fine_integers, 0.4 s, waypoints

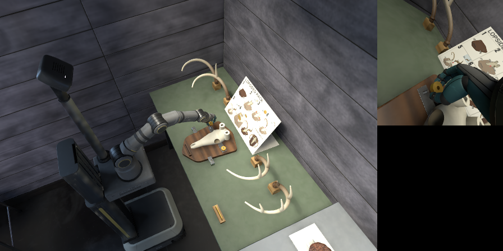R 644 148 82, -1 -1 -100, 91 41 -1, 22, tips 13 22 104, 21 56 105, 5 57 105. Base. Camera 212 -837 1460, 17 59 -79, 92 -39 -9
64404,14847,8160,-17069,-26327,158,2230,1333,2198,10423,2071,5647,10521,511,5728,10483,0,0,0

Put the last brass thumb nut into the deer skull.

64463,15067,7739,-16965,-26455,58,852,1415,3653,10000,1931,4836,10316,495,5008,10267,-44,25,1
